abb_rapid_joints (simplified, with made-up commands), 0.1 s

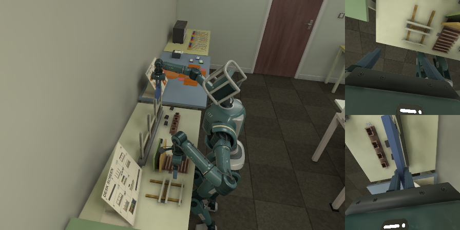R joints 108 49 -99 53 -83 100 -86, 554 -450 339, 0 0 -100, 100 0 0, 12. L joints 107 98 -78 125 106 -115 30, 269 420 353, 0 0 -100, 0 -100 0, 110. Torso joints 375. Base. Camera 198 1313 1342, 10 -81 -58, -99 -16 5
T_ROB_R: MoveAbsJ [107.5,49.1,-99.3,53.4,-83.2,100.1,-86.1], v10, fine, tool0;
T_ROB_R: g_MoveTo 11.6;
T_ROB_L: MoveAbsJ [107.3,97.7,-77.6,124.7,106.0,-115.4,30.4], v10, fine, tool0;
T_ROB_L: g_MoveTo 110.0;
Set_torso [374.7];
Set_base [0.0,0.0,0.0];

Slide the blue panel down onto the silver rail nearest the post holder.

T_ROB_R: MoveAbsJ [103.6,50.9,-99.3,56.4,-83.5,95.8,-84.9], v300, fine, tool0;
T_ROB_R: g_MoveTo 0.0;
Set_base [0.0,0.2,0.0];
